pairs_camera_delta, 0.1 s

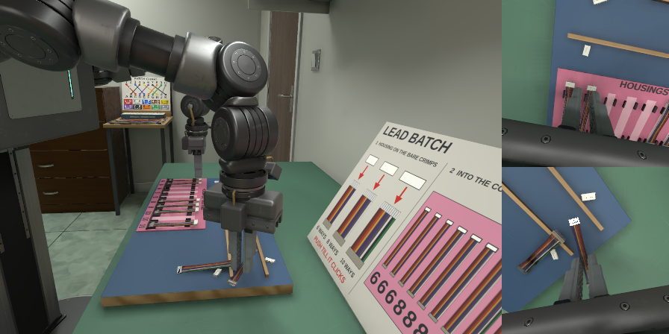R -14 151 468, -2 96 28, 93 12 -33, 9. L -165 18 930, -1 96 28, 9 28 -95, 12. Camera 339, 2 -96 -28

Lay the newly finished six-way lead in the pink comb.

R: position x=+0 y=+0 z=+0 grip=-9 | L: position x=+37 y=-4 z=+13 rotation rx=-0.3 ry=+1.8 rz=+0.9
